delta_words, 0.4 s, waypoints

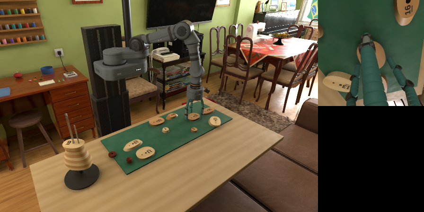R 213 698 1113, -1 100 0, -91 0 42, 88. Base. Camera 1526, 0 49 87, 100 1 0

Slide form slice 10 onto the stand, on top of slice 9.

R down 8 tipaway 0 close 21 B500500500
